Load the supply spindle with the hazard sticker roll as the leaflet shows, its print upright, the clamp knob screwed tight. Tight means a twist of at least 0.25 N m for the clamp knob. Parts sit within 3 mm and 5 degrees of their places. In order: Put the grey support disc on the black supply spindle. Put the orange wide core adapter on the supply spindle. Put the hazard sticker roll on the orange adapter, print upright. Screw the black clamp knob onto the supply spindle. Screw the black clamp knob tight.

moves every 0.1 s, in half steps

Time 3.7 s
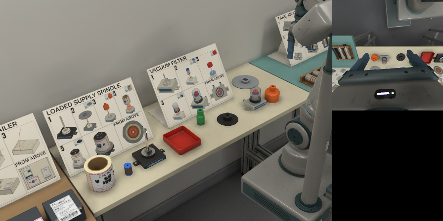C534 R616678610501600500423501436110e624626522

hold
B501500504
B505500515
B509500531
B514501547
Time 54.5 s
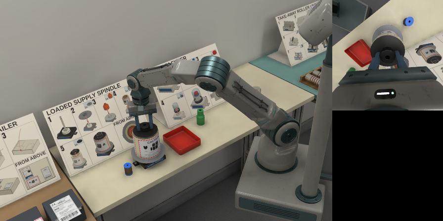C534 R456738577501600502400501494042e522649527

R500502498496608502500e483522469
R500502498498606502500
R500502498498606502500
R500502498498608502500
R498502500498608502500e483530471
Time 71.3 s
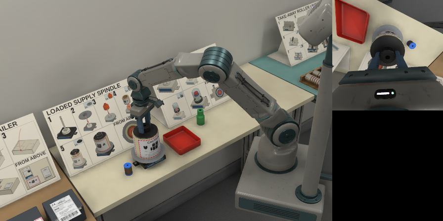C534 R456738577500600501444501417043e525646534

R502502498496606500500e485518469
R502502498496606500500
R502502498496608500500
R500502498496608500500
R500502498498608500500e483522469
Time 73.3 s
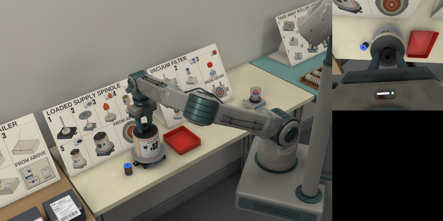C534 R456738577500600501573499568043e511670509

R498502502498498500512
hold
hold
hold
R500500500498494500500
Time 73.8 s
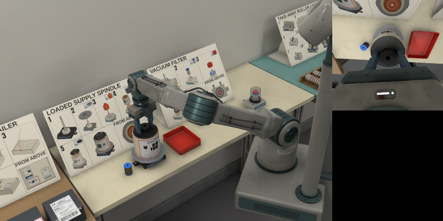C534 R456739577500600500573500569055e511669510

R500500500500468500500
R500500500500436500500e507484507
R502498500500410502500
R502500500500398502500
R500500502500394502500e516470521
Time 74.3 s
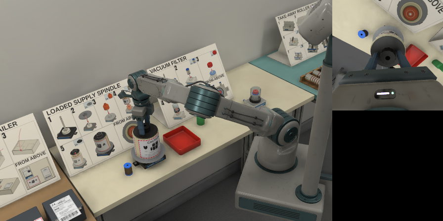C534 R456739577500600500520500598055e514664513

R500500500500392502500
R500500500500392500500
R502498500500392502500
R500498500500392502500e516472525
R500498500500394502500
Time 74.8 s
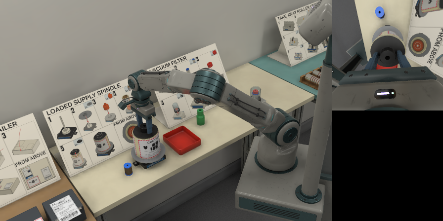C534 R456739577500600500429500570055e518656520

R500500500502394500500
R500500502500392502500
R500500500500392502500
R500498500500392500500e513480527
R500498500500392500500
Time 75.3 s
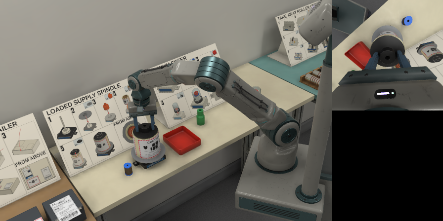C534 R456739577500600500402500479055e522649528

R500500498500392502500
R502500500500394502500
R502498500500394500500
R500500500500392500500e511490527
R500500502500392502500
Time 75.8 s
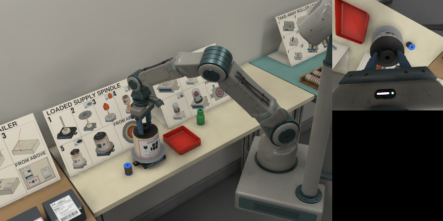C534 R456739577500600500464500407055e526645536

R500498500500392502500
R500498500500392502500
R500500500500394500500
R500500500500394500500e506494522
R500500500500392502500
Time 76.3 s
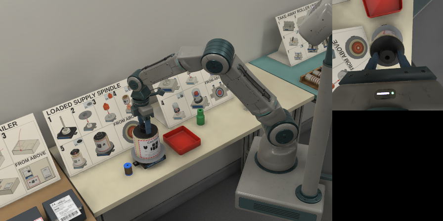C534 R456739577500600500558500419055e528642544

R500500500500392502500
R502500502500392502500
R500498500500392502500
R500498500500392500500
R500500500500394500500e506498518
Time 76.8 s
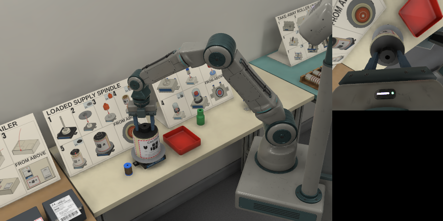C534 R456739577500600500600500505055e531641551

R500500500500394502500
R500500500500394502500
R500500502500402502500
R500500502500418500500
R500500498500452500500
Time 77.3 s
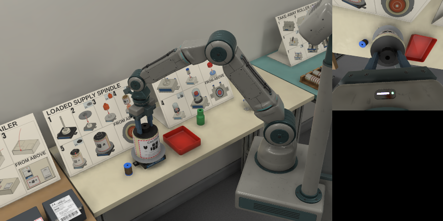C534 R456739577500600500558500581055e532641556

R500500498
hold
R502498502500500500500
hold
R500500500
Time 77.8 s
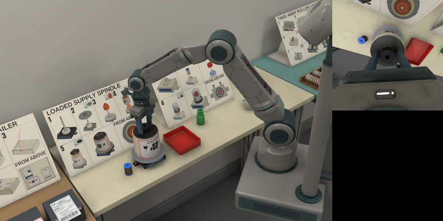C534 R456739577500600500552500585055e533641557

R500500500500500500474
R500500500
R500500500
hold
R500500500500506500500
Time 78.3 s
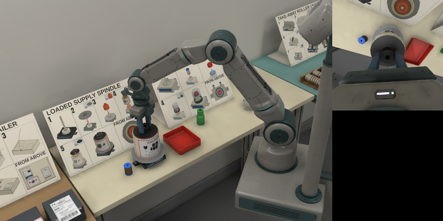C534 R456739577500600500552500586042e532641557

R500500500500536500500
R500500500500568500500
R500500500500592500500e493502472
R500500500500606500500
R500500500500612498500
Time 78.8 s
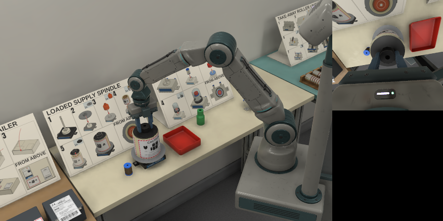C534 R456739577500600500593500538042e531641552

R500500500500612498500
R500500500500612498500
R500502500498612498500e489506471
R500502500498612498500
R502502500498612498500
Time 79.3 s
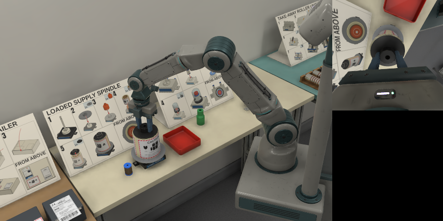C534 R456739577499600501580501440042e529642545

R502502500498612498500
R502502500498612498500
R502502500496612498500e485512471
R502502500496612498500
R502502498496612498500
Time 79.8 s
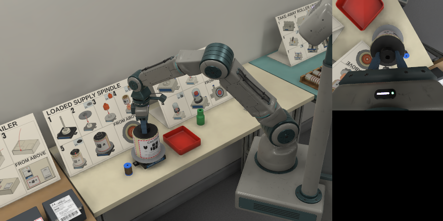C534 R456739577499600501489501401042e527644537

R502502498496612498500
R502502498496612498500e483516471
R502502498496612498500
R500502498496612500500
R500502498496614500500e483522471
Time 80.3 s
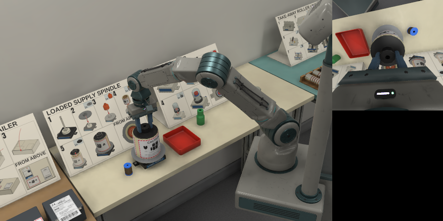C534 R456739577500600502409501458042e523648529

R500502498496614500500
R500502498496612500500
R500502498496612500500e483526469
R500502498496612500500
R500502498498612500500
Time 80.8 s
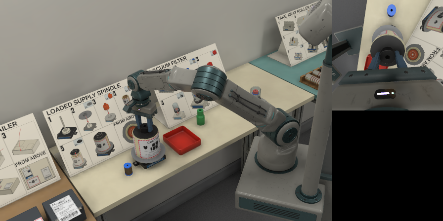C534 R456739577501600501418500557042e519655520

R500502500498610500500e481530474
R498502500498600500500
R498502500498588500500
R498502500498572500500
R498502500498558500500e489520487
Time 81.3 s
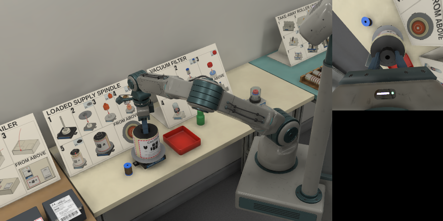C534 R456739577501600501490499600042e515661514

R498502500498542500500
R498502500498528500500
R498502500498514500500
hold
hold
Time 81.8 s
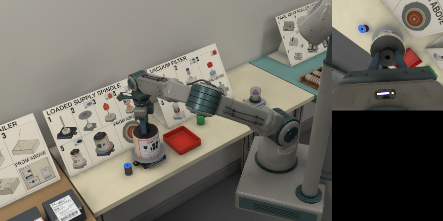C534 R456739577500600501511499599042e514664513

R498502500498504500536
hold
hold
hold
R502490500
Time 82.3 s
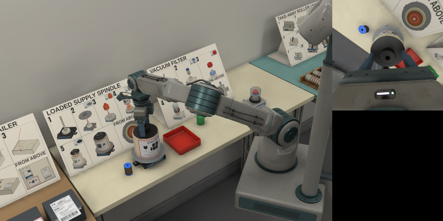C534 R456739577500600500513500599078e514664513

R500470500
R504444500
R510422499
R528418493
R551432485e548460481
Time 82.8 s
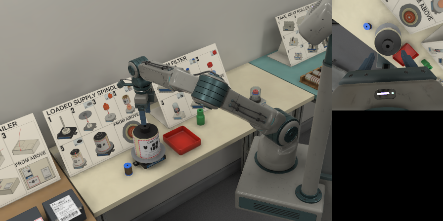C534 R460722576500600500513500599078e519657513

R561452482e550466475
R551472487e540474478
R531486493
R514496497
hold
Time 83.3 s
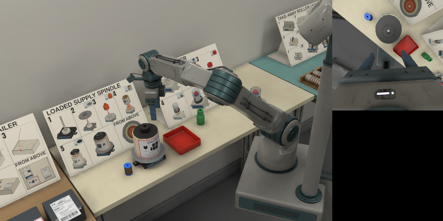C534 R469717573500600500513500599078e528651509

hold
hold
hold
hold
hold
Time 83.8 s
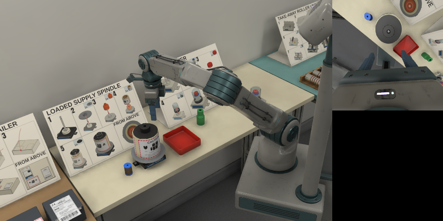C534 R469717573500600500513500599078e528651509

hold
hold
hold
hold
hold
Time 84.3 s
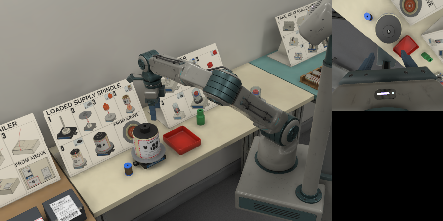C534 R469717573500600500513500599078e528651509

done
